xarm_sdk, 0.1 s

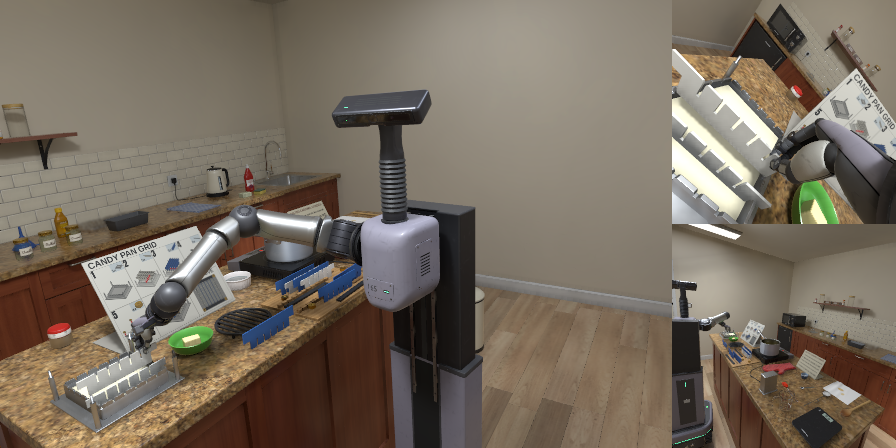R 562 -420 90, 8 -14 -99, 16 -98 15, 0, tips 11 35 103, 19 44 105, 5 44 104, -9 36 47. Base. Camera 938 691 657, -68 -69 -26, -70 71 -8
arm.set_servo_cartesian([562.0, -420.3, 89.7, 171.2, -3.2, 9.6])
arm.set_gripper_position(0)
arm.move_thumb(11.4, 34.7, 103.5)
arm.move_index(18.9, 44.2, 105.3)
arm.move_middle(4.6, 44.2, 104.3)
arm.move_ring(-9.1, 36.0, 46.6)
base.move(0.0, 0.0, 0.0)

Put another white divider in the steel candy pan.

arm.set_servo_cartesian([561.7, -420.4, 83.5, 171.3, -3.4, 9.6])
arm.move_thumb(13.6, 62.8, 88.3)
arm.move_index(16.2, 29.3, 98.2)
arm.move_middle(4.0, 29.3, 95.4)
arm.move_ring(-8.6, 35.5, 46.9)
base.move(-0.2, 0.0, 0.0)
